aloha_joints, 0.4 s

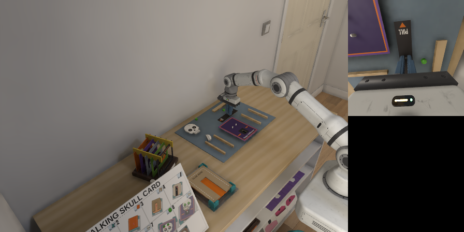R joints 14 66 51 0 63 76, 765 -176 21, 0 0 -100, 100 -1 0, 7. Torso joints 543. Base. Camera -34 1005 1049, 59 -54 -59, -70 -71 -5
[0.245, 1.153, 0.895, -0.002, 1.095, 1.333, 0.07, 0.543, 0.000, 0.000, 0.000]

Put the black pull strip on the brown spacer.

[0.220, 1.030, 1.002, -0.002, 1.112, 1.292, 0.00, 0.543, 0.000, 0.000, 0.000]
